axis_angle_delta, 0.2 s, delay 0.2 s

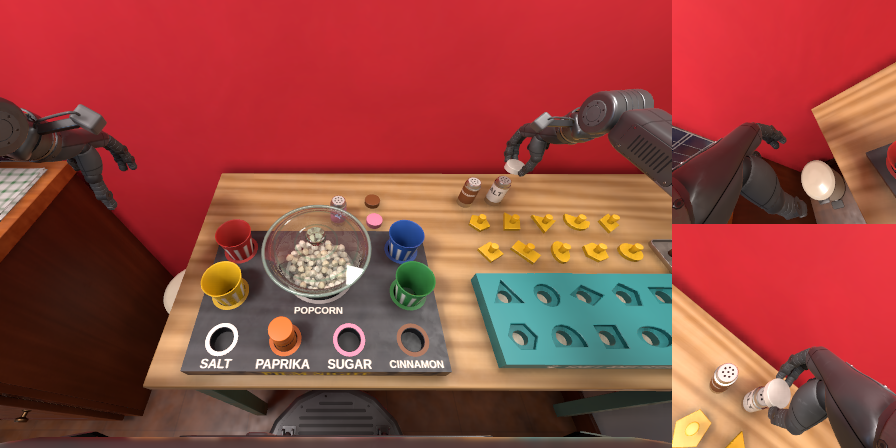R 615 -442 1017, 0 0 -100, 100 9 0, 35, tips 15 19 124, 25 69 125, 6 68 125, -10 43 56, -22 42 51. L 451 399 1109, 0 0 -100, -99 -17 0, 86, tips 15 3 125, 24 -98 125, 6 -97 125, -10 -40 66, -21 -39 59. Base. Head 0 52. Camera 68 0 1472, 62 0 -79, 0 -100 0

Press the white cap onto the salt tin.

right position: 0.4 0.0 -2.4; gripper: 2.0; thumb: 0.1 1.8 -0.4; index: -0.1 -0.9 -0.2; middle: 0.0 -0.9 -0.3; ring: 0.0 0.0 0.0; little: 0.1 -0.1 0.0
left position: 0.0 0.0 0.0; gripper: 8.5; thumb: 0.0 0.0 0.0; index: 0.0 0.0 0.0; middle: 0.0 0.0 0.0; ring: 0.0 0.0 0.0; little: 0.0 0.0 0.0
base: 0.0 0.0 0.0
head: 0.0 -0.1
